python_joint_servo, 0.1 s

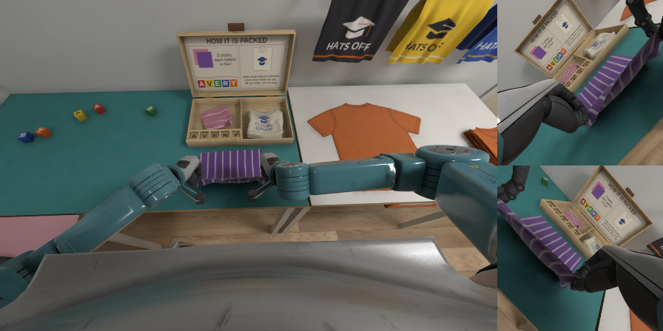R joints 55 32 -95 121 10 -83 88, 370 -71 875, 1 0 -100, 99 13 1, 0, tips 15 41 126, 22 51 126, 5 52 127. L joints 12 36 -45 128 4 -79 47, 367 150 880, 0 1 -100, -99 14 0, 0, tips 15 -43 122, 20 -56 125, 4 -54 123. Torso joints 382. Base. Head -3 61. Camera 110 -3 1420, 49 -2 -87, -4 -100 0
right.servo_j([0.956, 0.564, -1.656, 2.111, 0.179, -1.451, 1.536])
right.gripper.move(0.000)
right.move_thumb(0.015, 0.041, 0.126)
right.move_index(0.022, 0.051, 0.126)
right.move_middle(0.005, 0.052, 0.127)
left.servo_j([0.208, 0.629, -0.780, 2.232, 0.070, -1.377, 0.828])
left.gripper.move(0.000)
left.move_thumb(0.015, -0.043, 0.122)
left.move_index(0.020, -0.056, 0.125)
left.move_middle(0.004, -0.054, 0.123)
torso.move(0.382)
base.move(0.000, 0.000, 0.000)
head.move(-0.045, 1.062)

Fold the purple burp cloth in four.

right.servo_j([0.957, 0.563, -1.668, 2.115, 0.178, -1.455, 1.545])
right.move_thumb(0.017, 0.063, 0.118)
right.move_index(0.020, 0.036, 0.120)
right.move_middle(0.005, 0.044, 0.123)
left.servo_j([0.198, 0.631, -0.783, 2.237, 0.064, -1.376, 0.832])
left.move_thumb(0.017, -0.053, 0.118)
left.move_index(0.020, -0.046, 0.121)
left.move_middle(0.004, -0.053, 0.123)
